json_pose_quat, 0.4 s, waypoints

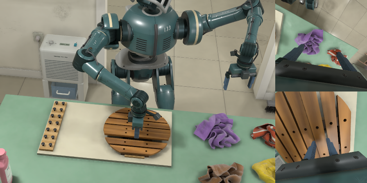R 516 -143 848, 0 0 -100, 97 -24 -1, 34. L 438 338 1018, 0 0 -100, 0 100 0, 110. Base. Camera 1766 -457 2218, -73 18 -66, 18 98 6
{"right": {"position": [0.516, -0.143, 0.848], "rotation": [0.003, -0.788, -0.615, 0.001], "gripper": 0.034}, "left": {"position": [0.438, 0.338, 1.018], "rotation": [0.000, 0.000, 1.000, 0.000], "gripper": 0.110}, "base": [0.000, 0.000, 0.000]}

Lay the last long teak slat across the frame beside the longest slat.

{"right": {"position": [0.516, -0.143, 0.840], "rotation": [-0.001, -0.788, -0.615, 0.000], "gripper": 0.022}}
